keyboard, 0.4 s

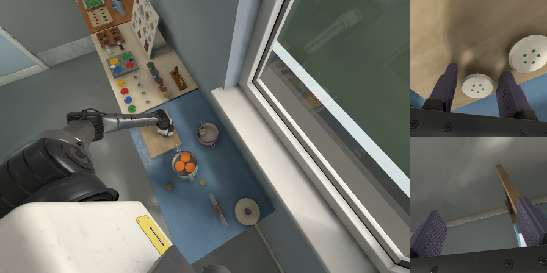R -248 836 -446, 0 100 0, -32 0 95, 94. L -225 920 387, 0 100 0, 29 0 96, 54. Base. Head 46 69. Camera 952, 0 93 36, 100 0 0

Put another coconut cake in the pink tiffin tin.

L> x15
